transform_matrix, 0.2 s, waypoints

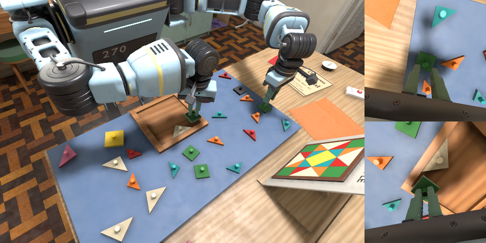R 468 53 87, 0 -1 -100, -65 -76 1, 11. L 573 331 82, 0 0 -100, 0 -100 0, 22. Base. Camera 786 -258 578, -48 40 -78, 60 80 4
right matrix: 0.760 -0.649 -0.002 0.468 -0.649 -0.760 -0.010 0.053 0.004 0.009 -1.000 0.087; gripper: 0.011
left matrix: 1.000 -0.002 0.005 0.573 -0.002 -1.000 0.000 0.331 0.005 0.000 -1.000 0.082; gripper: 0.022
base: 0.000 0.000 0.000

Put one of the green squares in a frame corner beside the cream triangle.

right matrix: 0.777 -0.629 0.003 0.467 -0.629 -0.777 -0.003 0.053 0.004 0.000 -1.000 0.073; gripper: 0.000
left matrix: 1.000 -0.002 0.005 0.573 -0.002 -1.000 0.000 0.331 0.005 0.000 -1.000 0.075
